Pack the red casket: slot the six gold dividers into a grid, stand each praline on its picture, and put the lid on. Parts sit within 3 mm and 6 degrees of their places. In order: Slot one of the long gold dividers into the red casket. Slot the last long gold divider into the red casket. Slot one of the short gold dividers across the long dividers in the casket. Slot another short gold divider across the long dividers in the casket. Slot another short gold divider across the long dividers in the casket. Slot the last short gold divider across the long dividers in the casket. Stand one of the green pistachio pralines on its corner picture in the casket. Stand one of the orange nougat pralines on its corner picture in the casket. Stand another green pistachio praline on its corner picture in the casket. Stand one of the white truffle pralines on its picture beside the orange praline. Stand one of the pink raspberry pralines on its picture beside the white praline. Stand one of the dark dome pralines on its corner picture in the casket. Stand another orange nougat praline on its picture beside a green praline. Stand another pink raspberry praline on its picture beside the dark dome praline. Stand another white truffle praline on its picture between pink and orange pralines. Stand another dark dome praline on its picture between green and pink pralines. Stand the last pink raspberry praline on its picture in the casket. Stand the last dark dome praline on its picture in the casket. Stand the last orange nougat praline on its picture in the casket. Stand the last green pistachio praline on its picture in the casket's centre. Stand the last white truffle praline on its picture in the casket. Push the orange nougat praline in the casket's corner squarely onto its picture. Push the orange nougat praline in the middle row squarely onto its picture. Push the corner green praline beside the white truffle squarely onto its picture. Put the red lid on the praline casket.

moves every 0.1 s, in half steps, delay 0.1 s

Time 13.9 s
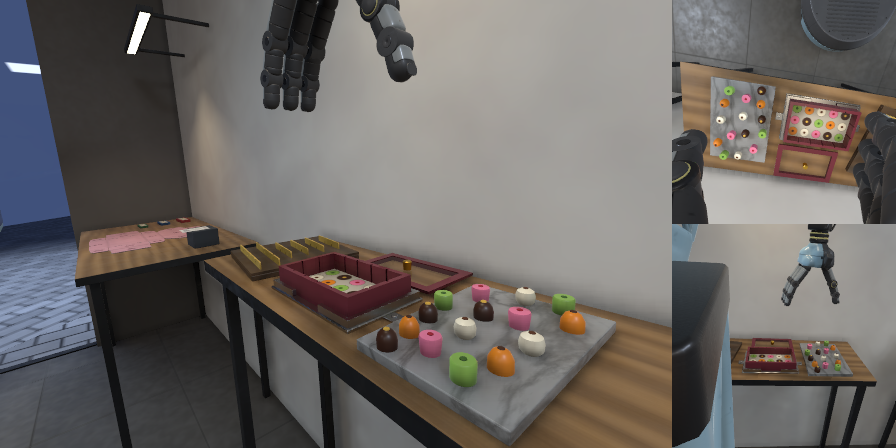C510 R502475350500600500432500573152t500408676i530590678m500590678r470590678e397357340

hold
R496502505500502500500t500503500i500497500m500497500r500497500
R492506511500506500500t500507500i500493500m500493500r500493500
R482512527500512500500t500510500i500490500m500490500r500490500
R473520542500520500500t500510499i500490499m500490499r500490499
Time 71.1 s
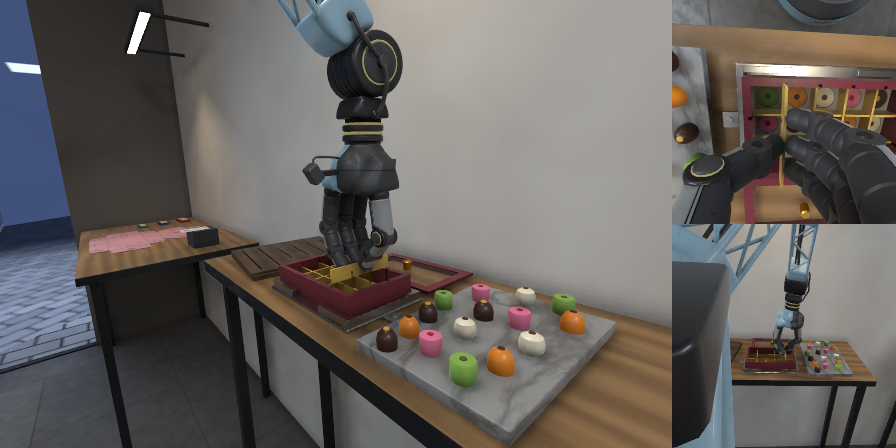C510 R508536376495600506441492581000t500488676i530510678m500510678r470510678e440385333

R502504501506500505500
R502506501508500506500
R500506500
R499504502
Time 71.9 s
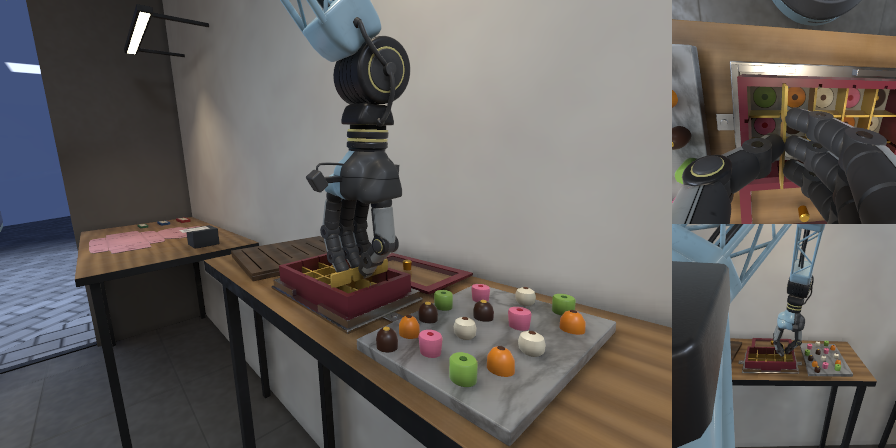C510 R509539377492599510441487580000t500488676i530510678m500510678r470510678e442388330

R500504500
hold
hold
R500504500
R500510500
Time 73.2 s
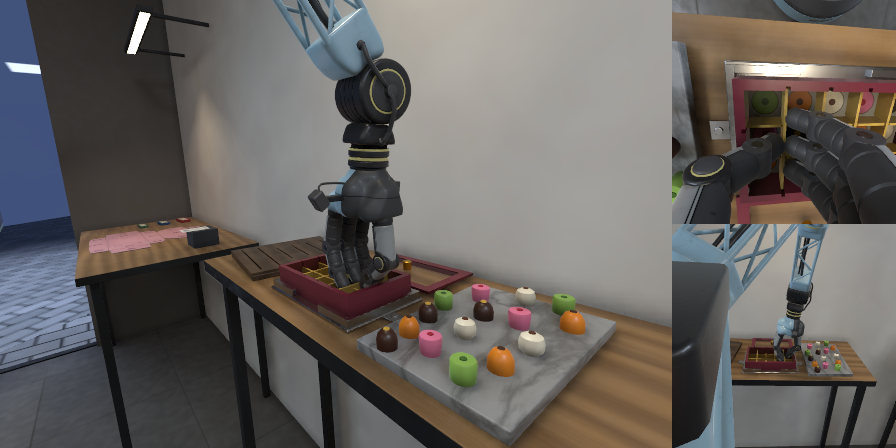C510 R509545377492599510442487580000t500488676i530510678m500510678r470510678e446391330

R499502502
Rt500499500i500501500m500501500r500501500
Rt500499500i500502500m500501500r500501500
Rt500496500i500504500m500503500r500503500
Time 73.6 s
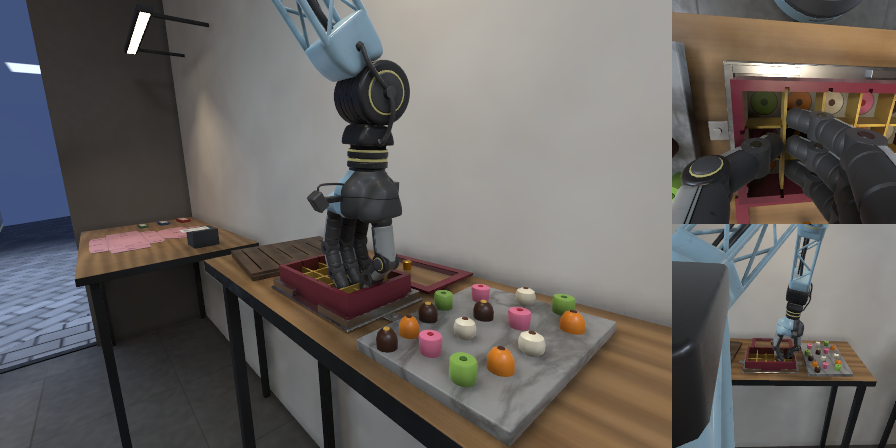C510 R508545377492599510441487580001t500487676i530510678m500512678r470512678e446391331

Ri500505501
Rt500495500
Ri500504501
Rt500495501
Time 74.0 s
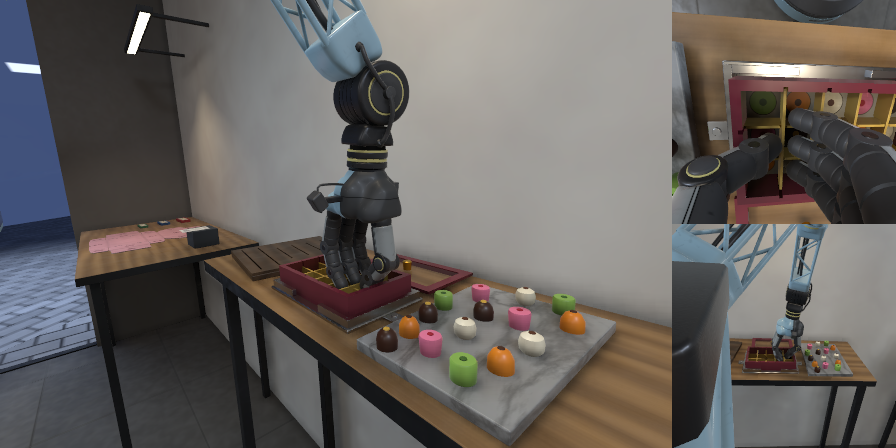C510 R508545377492599510441488580005t500485675i530513678m500514678r470514678e446391331

R500496500i500503501
R500484500
R501464498t500494501i500506501m500503500r500503500
R506434492t500493500i500507500m500506500r500506500
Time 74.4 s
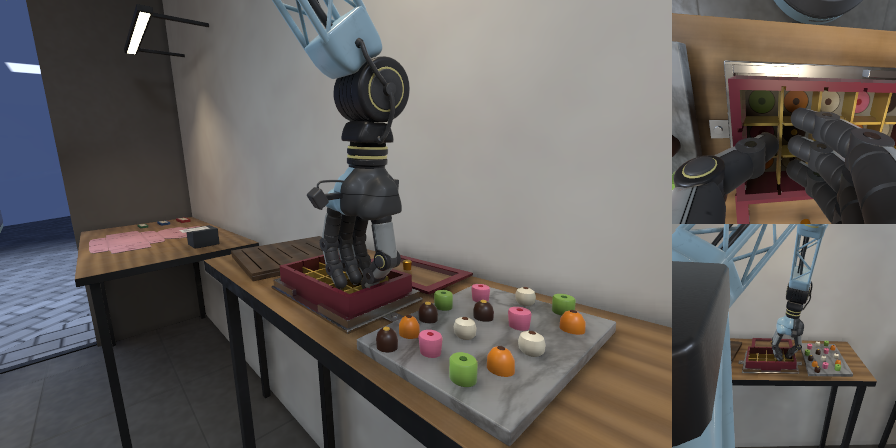C510 R508543377492599510441487580009t500482676i530516679m500514678r470515678e445391331

R518418479t500492500i500508499m500509500r500509500
R537426455498500499500t500491500i500509499m500511500r500511500
R553444433497500498500t500490500i500510500m500512500r500512500
R562456421497500498500t500489500i500511500m500512500r500512500
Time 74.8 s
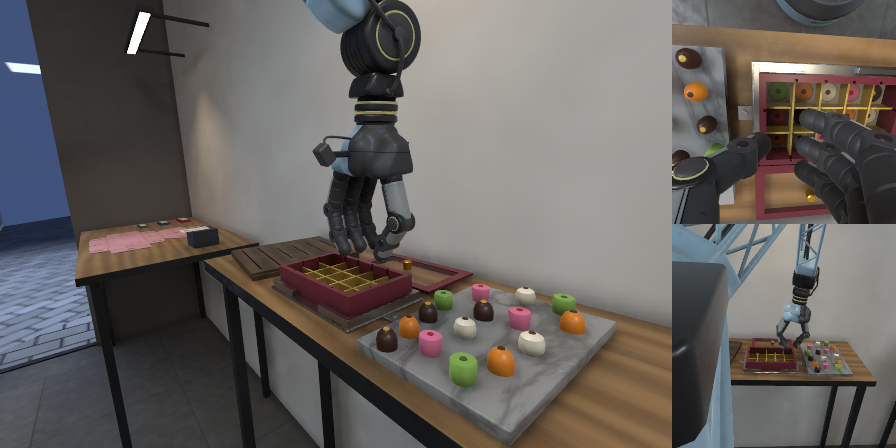C510 R513529371493599509441489580028t500473676i530526678m500525678r470525678e439385328

R564458418495500496500t500488500i500511500m500512500r500512500
R564460418494498495500t500489500i500510500m500510500r500510500
R562462421494498495500m500507500
R557466428494500495500
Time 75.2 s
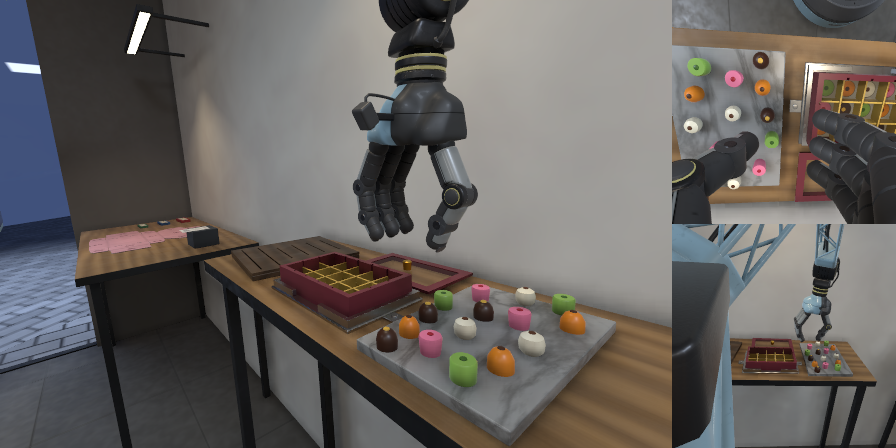C510 R526520354496600506440493580054t500460676i530538678m500538678r470538678e438385322

R550470437494500495500
R540474450492500494500
R532478461494500495500
R520486473495500496500
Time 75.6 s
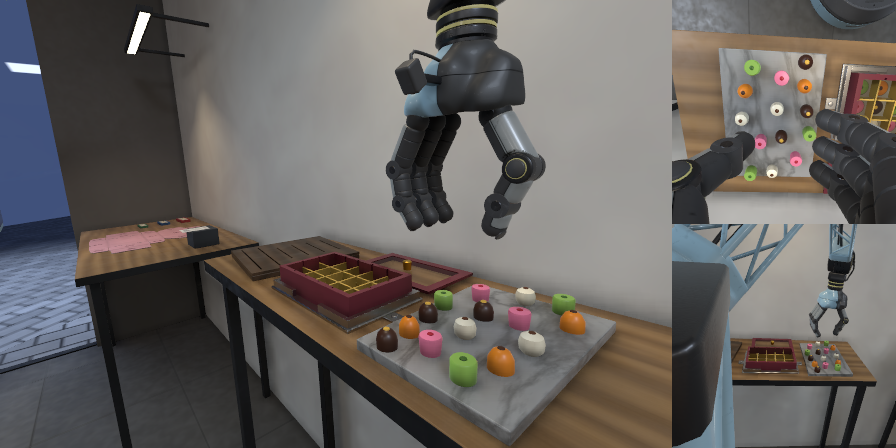C510 R536514342499600502440498580059t500458676i530540678m500540678r470540678e439387319

R513492482
hold
R501498498498500499500
hold
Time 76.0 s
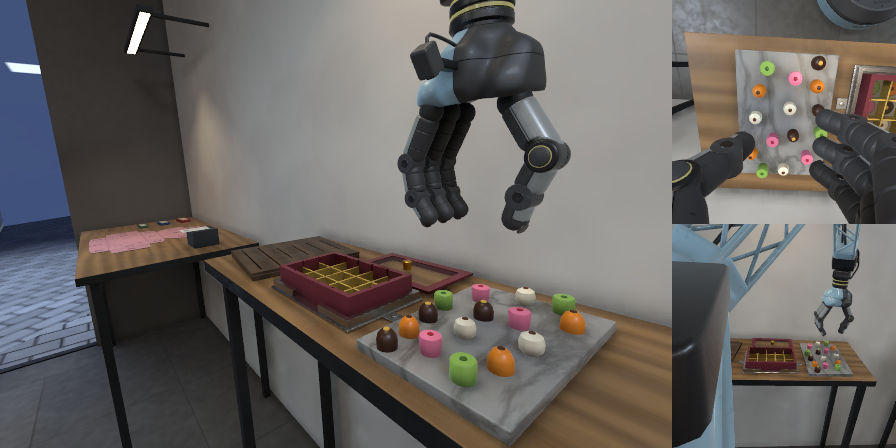C510 R538513338500600501440499580059t500458676i530540678m500540678r470540678e439387319

hold
hold
Rt500495501i500508501m500504501r500508502
Rt500482505i500529503m500518504r500529503
Rt500467504i500555496m500532503r500555496
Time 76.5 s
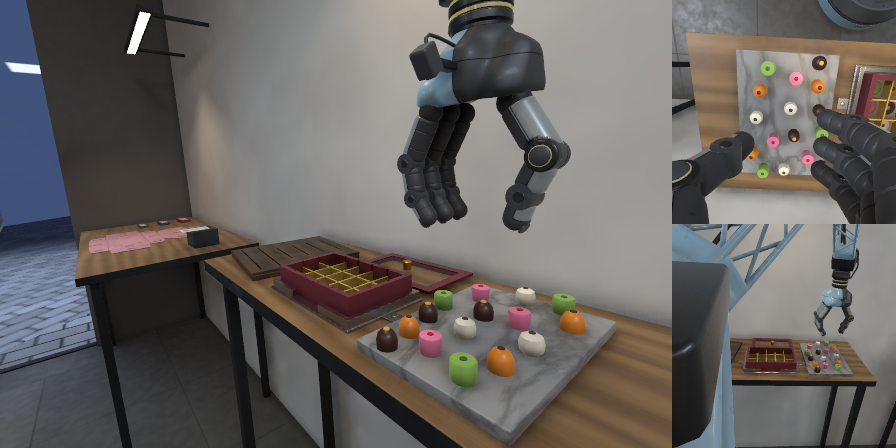C510 R539513338500600500440500580064t500456677i530544679m500543679r470545679e439387319

Rt500458499i500567483m500536500r500567482
Rt500465496i500548482m500533496r500547482
Rt500477495i500531482r500528485
Rt500490497i500515489r500515489
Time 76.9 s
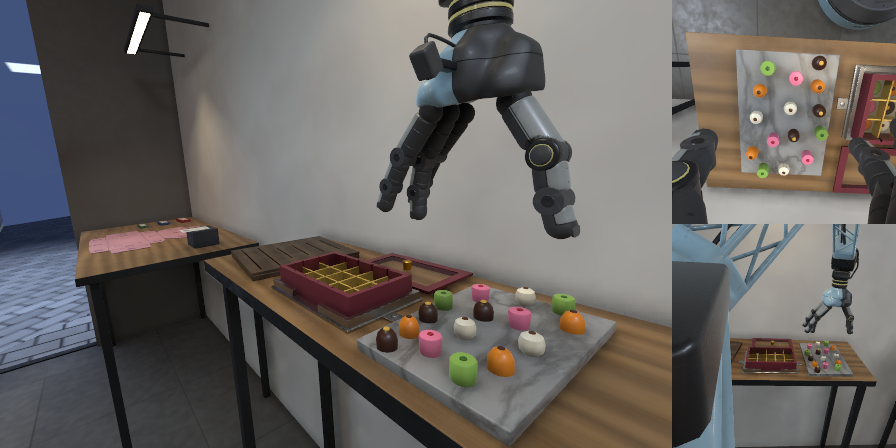C510 R539513339500600500440500580147t500414678i530613666m500584680r470612666e439387319

Rt500496498
Rr500505496
Ri500502498
Rt500499500i500503497r500501499
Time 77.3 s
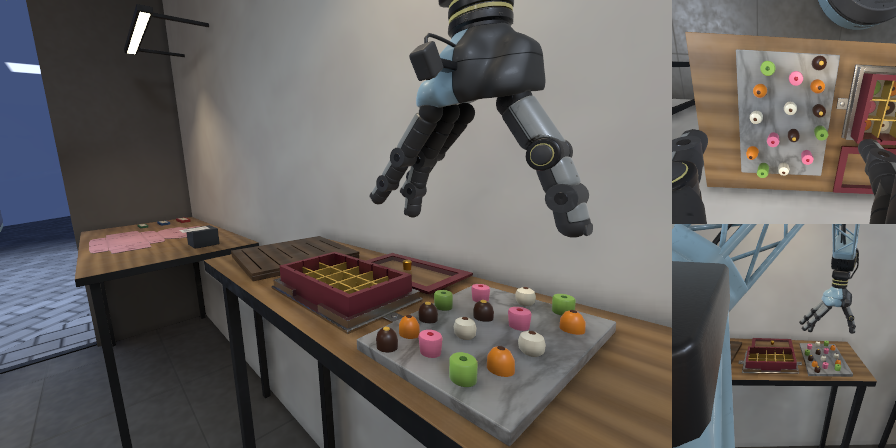C510 R539513339500600500440500580152t500408676i530622659m500590678r470625657e439387319

R498502499
R498504496
R496506495r500503497
R496508495t500501500i500502498m500499500r500503497
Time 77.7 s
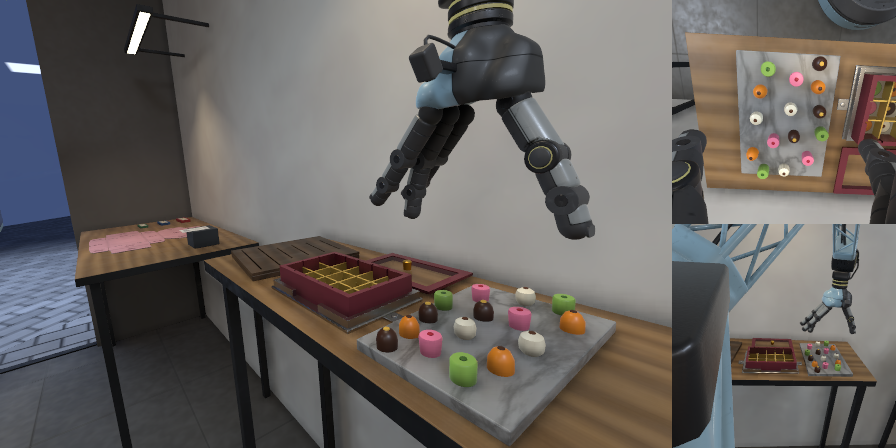C510 R538513338500600500440500580152t500407676i530622659m500590678r470621660e439387319

R496510495t500504500m500496500
R498510493t500508500m500492500
R496512492t500510500i500503497m500490500
R494514491t500510500m500490500
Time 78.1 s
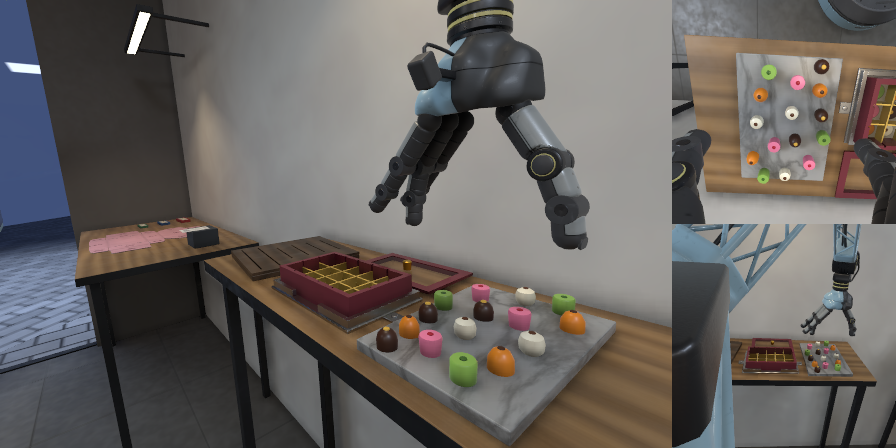C510 R538515337500600500440500580147t500413676i530621660m500583678r470620661e439387319

R494516491t500509500m500490500
R493516490500498500500t500508499m500490499
R494518488500496500500t500507499m500489499
R492518487502494501500t500506499m500489500
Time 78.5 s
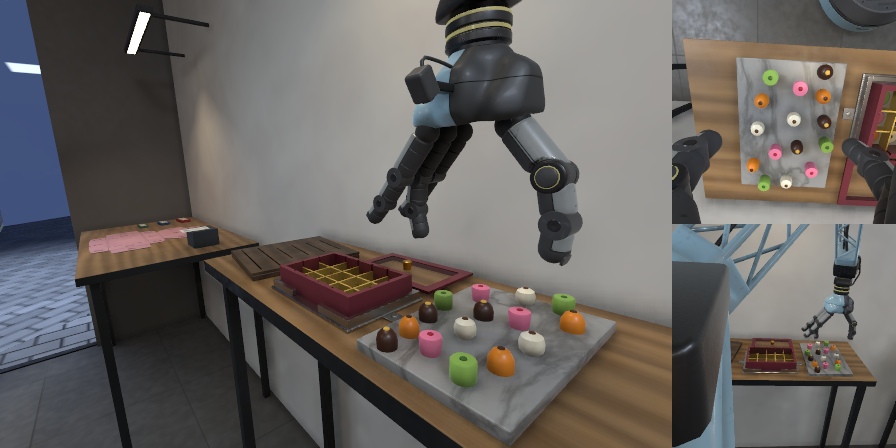C510 R536519335500600500439500580122t500424676i530621661m500570678r470620661e439388317

R492520487502492501500t500507500m500490500
R492522487502490501500t500508500m500489500
R492522487502490501500t500509500m500489500
R492520487502490501500t500509500m500488500
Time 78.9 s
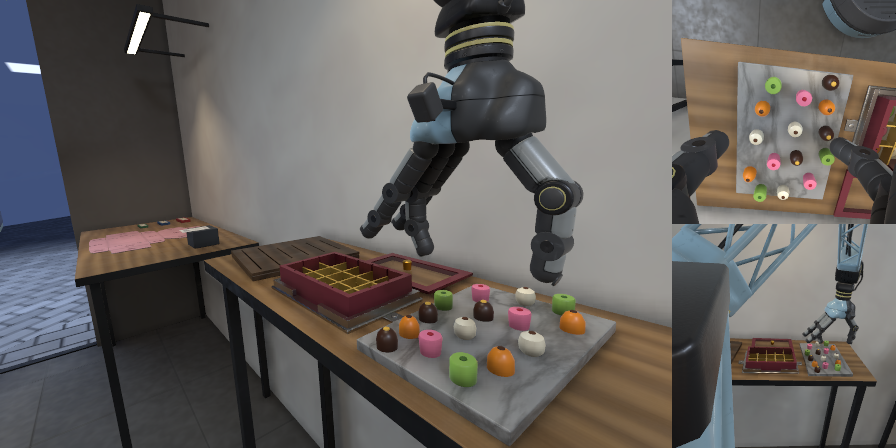C510 R535523332499600501435499576102t500432676i530621661m500557678r470620661e440390315

R492520487502488501500t500509500m500488500
R492520487502488501500t500509500m500488500
R492520487500488503500t500509500m500489500
R494518488500488503500t500509500m500489500
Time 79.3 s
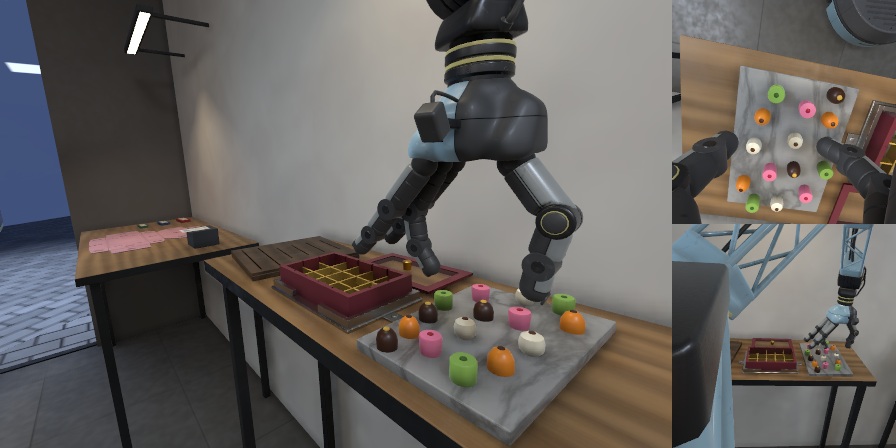C510 R534527329498600502429497570078t500442676i530621661m500543678r470620661e441392311

R496516489502488501500t500509500m500488500
R494516488502490501500t500510500m500489500
R494516488502490501500t500511500m500495500
R494516491502488501500t500512500m500497500
